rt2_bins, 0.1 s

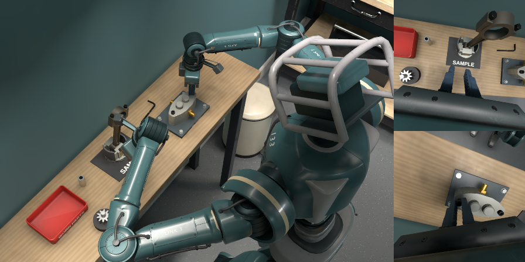R 532 -108 86, 0 1 -100, -61 79 1, 12. L 466 233 156, 47 1 -88, 1 -100 0, 22. Base. Camera -155 707 1320, 37 -46 -81, -74 -67 4

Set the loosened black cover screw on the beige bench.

0 128 128 131 128 128 125 255 128 128 128 128 128 128 203 128 128 128
